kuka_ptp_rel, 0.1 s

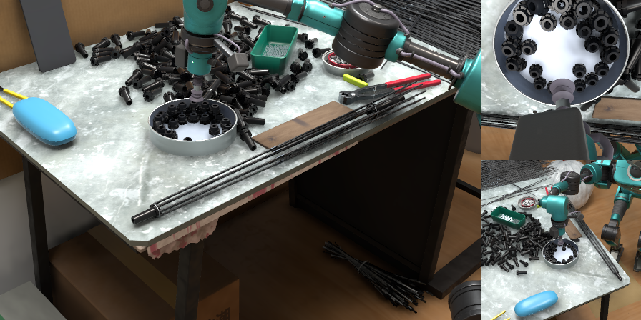R joints 153 20 -92 25 -86 100 -145, 694 -208 761, 10 1 -99, -49 -87 -6, 40. Torso joints 87. Camera 549 895 1344, 5 -84 -54, -100 -7 1

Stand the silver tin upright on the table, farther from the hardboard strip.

PTP_REL {A1 -0.53, A2 1.06, A3 0.10, A4 2.24, A5 0.02, A6 -0.61, A7 1.17}
